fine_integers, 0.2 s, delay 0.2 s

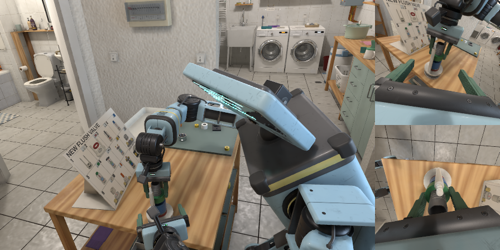R 505 -19 932, 0 1 -100, 100 4 0, 55. L 468 114 978, 28 -91 -30, -95 -30 2, 110. Base. Camera 327 641 1553, 7 -88 -47, -100 -5 -6
50526,-1873,93150,-21721,-22650,-102,5465,46750,11383,97780,16866,-12206,12210,11000,0,0,0

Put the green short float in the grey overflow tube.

50532,-1896,91998,-21729,-22645,-111,4415,46749,11384,97785,16864,-12206,12212,11000,3,12,0
